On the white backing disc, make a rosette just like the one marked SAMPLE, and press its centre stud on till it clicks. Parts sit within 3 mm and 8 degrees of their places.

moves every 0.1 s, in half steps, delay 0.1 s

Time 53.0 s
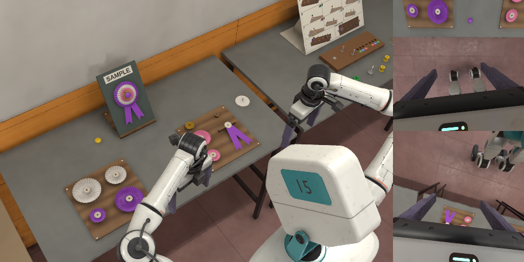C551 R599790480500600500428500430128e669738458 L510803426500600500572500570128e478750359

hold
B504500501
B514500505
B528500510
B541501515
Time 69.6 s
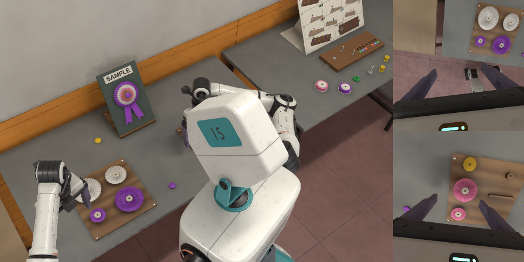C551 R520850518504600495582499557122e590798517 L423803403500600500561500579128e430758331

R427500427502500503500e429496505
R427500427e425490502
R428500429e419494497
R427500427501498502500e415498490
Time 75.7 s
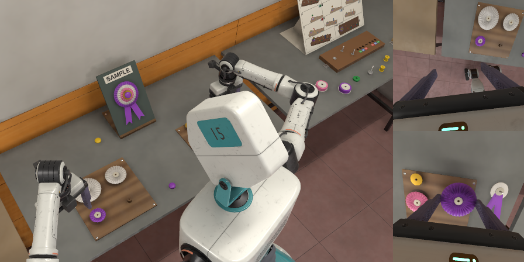C551 R547850558500600500582500558103e608782516 L423803403500600500561500579128e430758331

R566500577
R566502577
R564508574
R557516566
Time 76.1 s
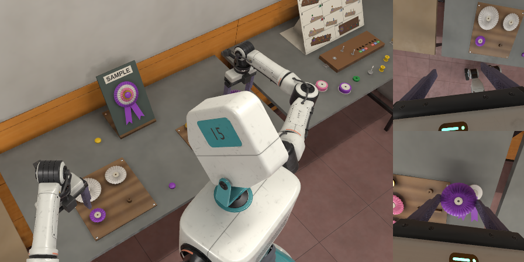C551 R562851575500600499582501558103e608782516 L423803403500600500561500579128e430758331

R538526545
R516532523
R505522509
hold
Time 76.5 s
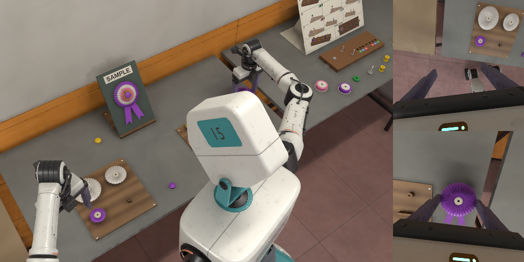C551 R569857584500600500582500558103e603784517 L423803403500600500561500579128e430758331

hold
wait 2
R497502499
R496506500
R498510501
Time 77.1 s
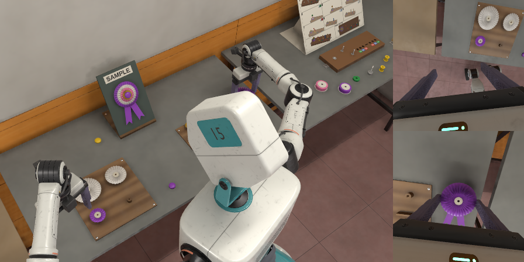C551 R569857584500600500582500558103e603785517 L423803403500600500561500579128e430758331

R500510500
R500510500
R500512500
R500512500
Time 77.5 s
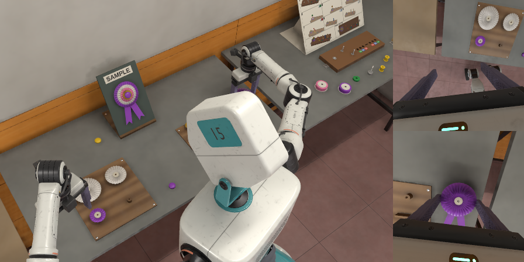C551 R568859584500600500582500558103e603785517 L423803403500600500561500579128e430758331

R500512500
R500510500
R500510500
R500510500
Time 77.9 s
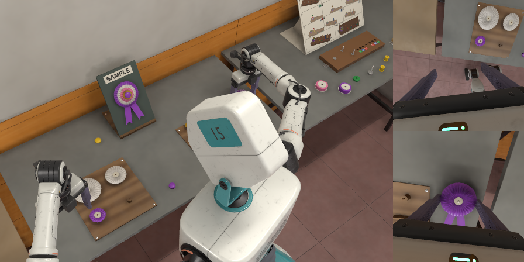C551 R569862584500600500582500558103e602786517 L423803403500600500561500579128e430758331

hold
hold
R500500500500500500510
hold
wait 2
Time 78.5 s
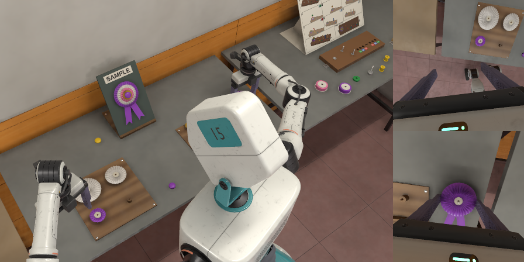C551 R569863584500600500582500558103e602787517 L423803403500600500561500579128e430758331

hold
hold
hold
R500488500
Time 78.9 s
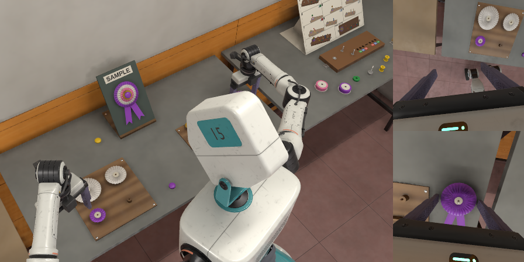C551 R569863584500600500582500558113e602787517 L423803403500600500561500579128e430758331

R500472500500500500485
R487454489
R466442474
R446454455
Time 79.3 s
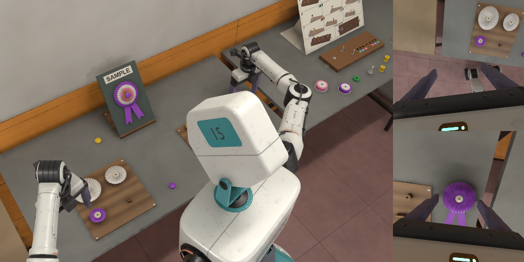C551 R567857583500600500582500558113e604785517 L423803403500600500561500579128e430758331

R428476440498500501500
R419492434
R418500432e489500504
R418502432e481502507
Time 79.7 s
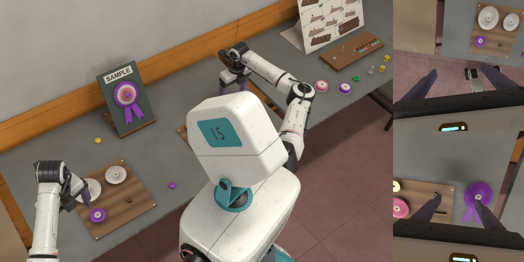C551 R552850571500600501582499557098e605784517 L423803403500600500561500579128e430758331

R417500433e475506508
R417500433
R417500433
R418500432
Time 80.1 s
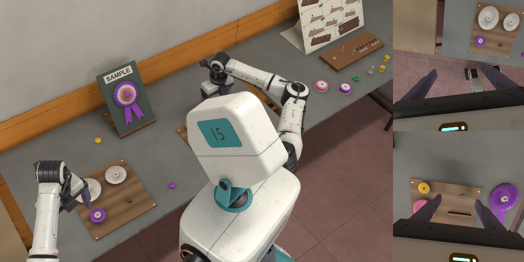C551 R534850555500600501582500557098e599785518 L423803403500600500561500579128e430759331

R418500435
R418500435
R417500433
R418500432
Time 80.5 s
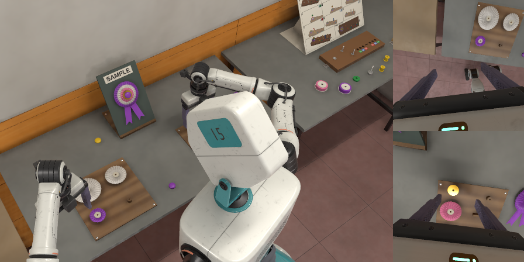C551 R515851540500600500582500557098e588788520 L423803403500600500561500579128e430759331

R418500432
R418500435
R418500435
R418500432
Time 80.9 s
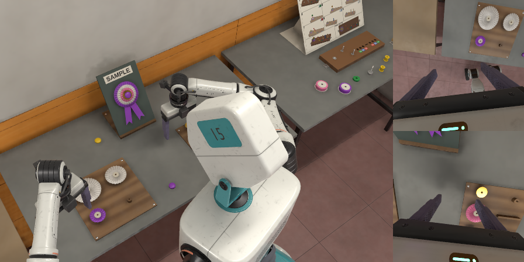C551 R497850525500600500582500557098e571791520 L423803403500600500561500579128e430759331

R418500432
R418500435
R418500435
R417500433
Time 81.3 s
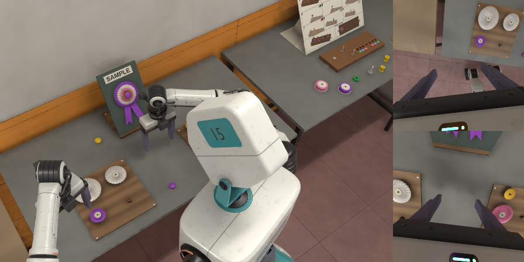C551 R479850510500600500582500557098e553793515 L423803403500600500561500579128e430759331

R417500433
R419500434
R419500434
R419502437
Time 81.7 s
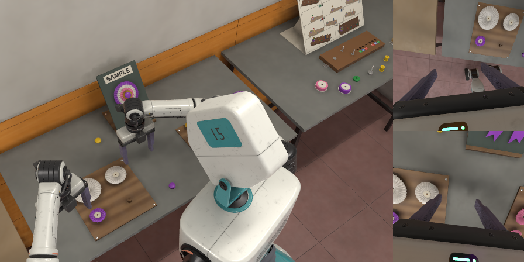C551 R460851495501600500582500557098e534792505 L423803403500600500561500579128e430759331

R424508438
R442518453
R463526473
R481520488
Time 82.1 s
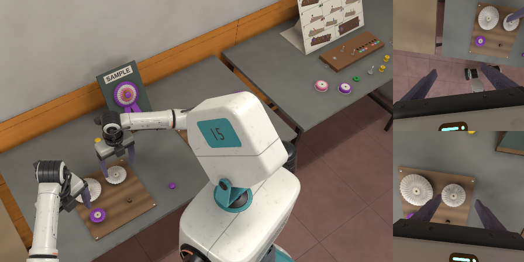C551 R444852482501600500582499557098e518790491 L423803403500600500561500579128e430759331

R495508496
R500502500
hold
hold
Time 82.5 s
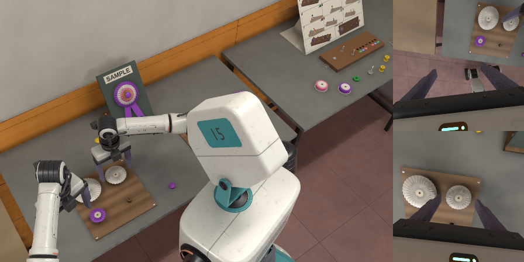C551 R442855480500600500582500557098e517791489 L423803403500600500561500579128e430759331

R498508501
R498520504
R499524503
R501520502
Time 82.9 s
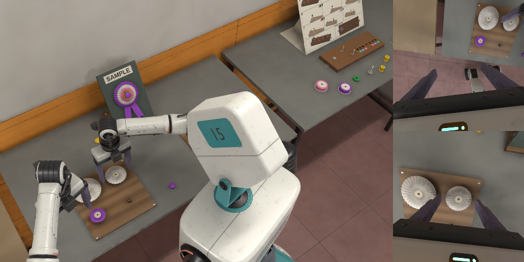C551 R442857481500600500582500558098e517792488 L423803403500600500561500579128e430759331

R500512500
hold
hold
R500500500500500500474
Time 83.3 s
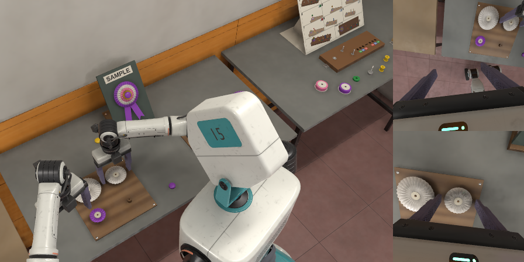C551 R442860481500600500582500558098e517793488 L423803403500600500561500579128e430759331

hold
hold
hold
hold
hold
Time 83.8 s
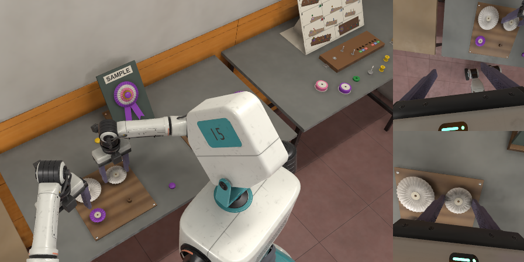C551 R442860481500600500582500558079e517793488 L423803403500600500561500579128e430759331

R500494500
R500480500
R507466508500500500504
R530458524
R555460542
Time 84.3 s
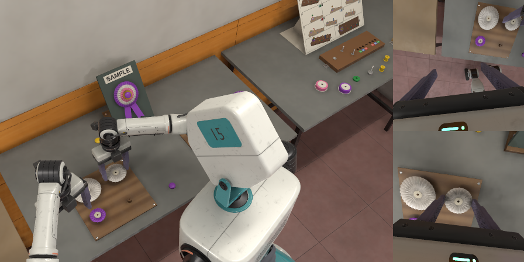C551 R442856482500600500582500558079e517792490 L423803403500600500561500579128e430759331

R571476558
R580492564
R582500565
R585502566
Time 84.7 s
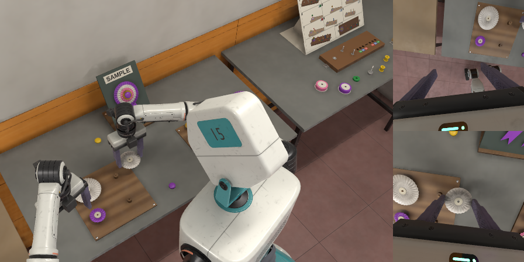C551 R457850493499600500582501557079e531792504 L423803403500600500561500579128e430759331

R585502566
R582500565
R581500566
R582500568
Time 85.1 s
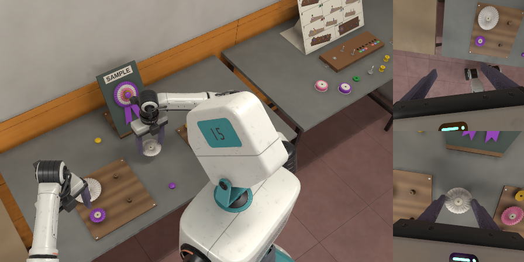C551 R476850508499600500582501558079e550792515 L423803403500600500561500579128e430759331

R582500565
R582500565
R582500565
R582500565
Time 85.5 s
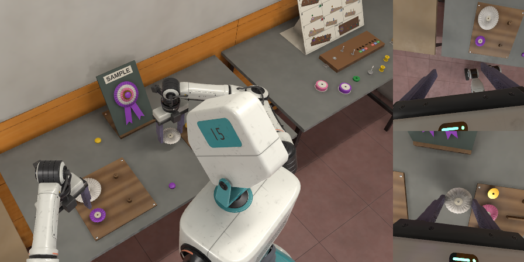C551 R494850523499600500582500558079e569791520 L423803403500600500561500579128e430759331

R582500565
R582500568
R582500568
R582500565
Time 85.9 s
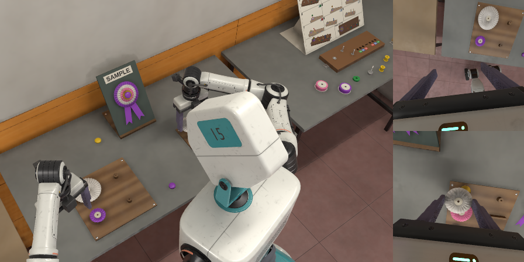C551 R512850538500600500582500558079e585789520 L423803403500600500561500579128e430759331

R582500565
R582500565
R582500565
R582500568
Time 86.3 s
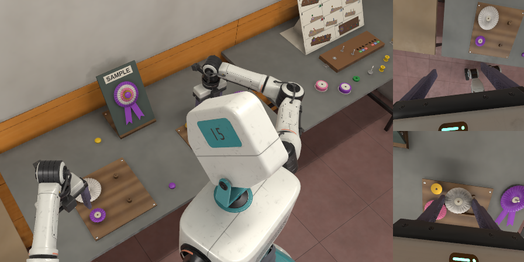C551 R531850553500600500582501558079e598786519 L423803403500600500561500579128e430759331

R582500568502500499500
R582500565
R582500565
R580502564
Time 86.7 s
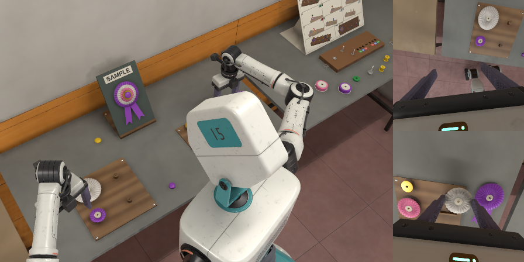C551 R549850568500600500582500558079e605783517 L423803403500600500561500579128e430759331

R577510564
R566518554
R543528533
R519530517
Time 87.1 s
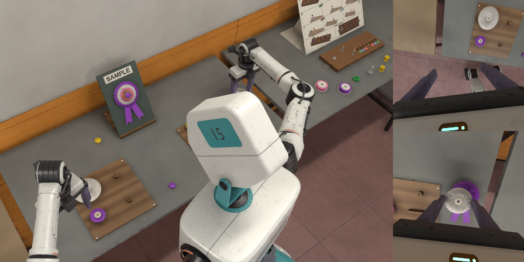C551 R566853581500600499582501558079e604783517 L423803403500600500561500579128e430759331

R506518506
hold
hold
hold
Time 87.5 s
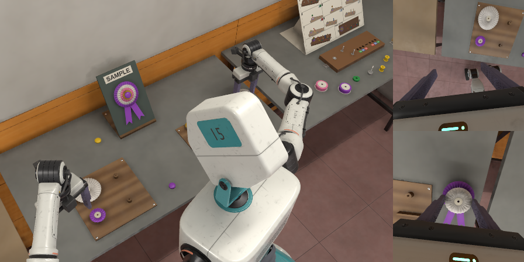C551 R569857583500600500582500558079e604784517 L423803403500600500561500579128e430759331

R498502501
R497504502
R495506503
R497510502
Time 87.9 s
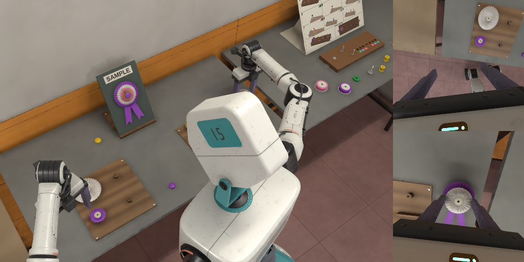C551 R568857584500600500582500558079e603785517 L423803403500600500561500579128e430759331

R500510500
R502512499
R502512499
R500510500
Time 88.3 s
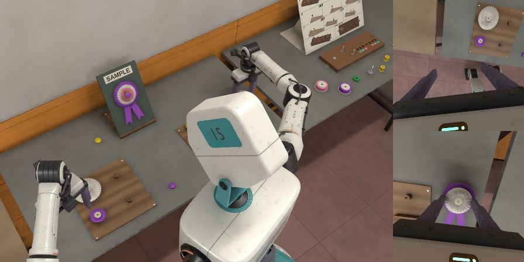C551 R568860584500600500582500558079e603785517 L423803403500600500561500579128e430759331

R499510503
R500512500
R500508500
hold
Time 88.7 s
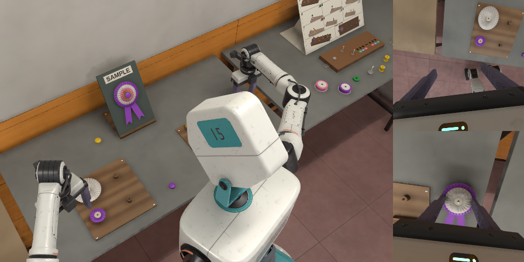C551 R568862584500600500582500558079e602786517 L423803403500600500561500579128e430759331

hold
hold
R500500500500500500510
hold
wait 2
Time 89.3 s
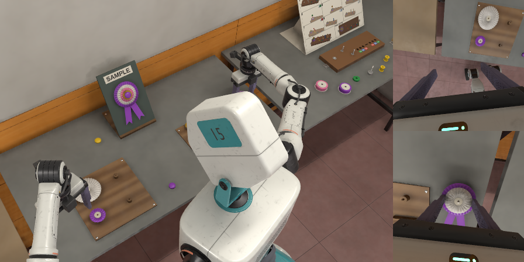C551 R568862584500600500582500558079e602786517 L423803403500600500561500579128e430759331

hold
R500490500
R499474498500500500485
R494458485
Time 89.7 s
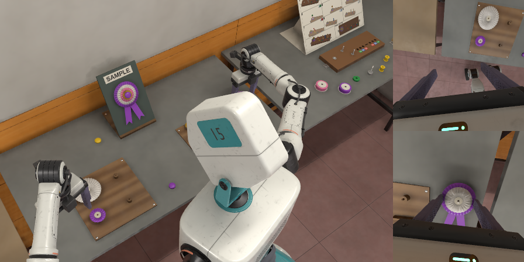C551 R568861584500600500582500558089e602786517 L423803403500600500561500579128e430759331

R484446465
R474456441
R467476420
R461492409
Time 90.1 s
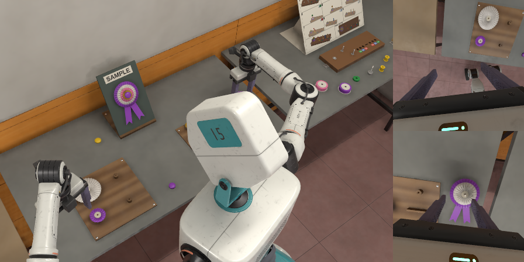C551 R565851576500600501582499558074e609782515 L423803403500600500561500579128e430759331

R459498406
R460502405
R460502405
R459502406
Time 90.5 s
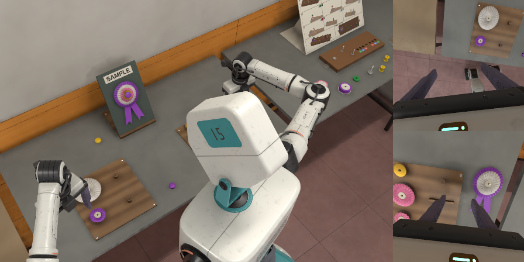C551 R556850556501600501582499558074e617778511 L423803403500600500561500579128e430759331

R460502408
R459502406
R459500406
R460500408
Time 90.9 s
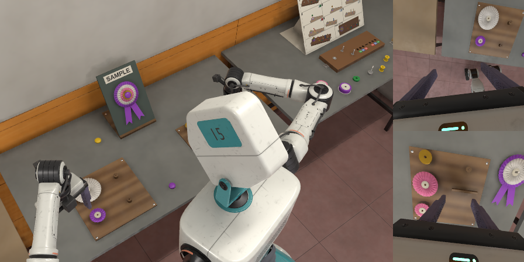C551 R548850535500600501582499558074e618778511 L423803403500600500561500579128e430759331

R458502409
R459506410e472512516
R464510415
R472516437
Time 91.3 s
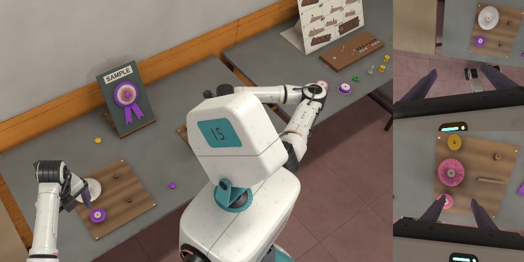C551 R539851515500600501582499558074e613781513 L423803403500600500561500579128e430759331

R485526462
R493520483
R497508495
hold
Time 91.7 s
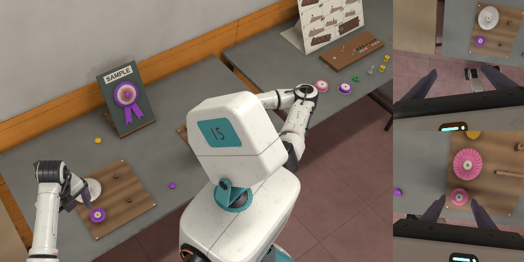C551 R534855505500600501582499557074e609784515 L423803403500600500561500579128e430759331

R500500500
hold
R500508504
R499520510
R498524508
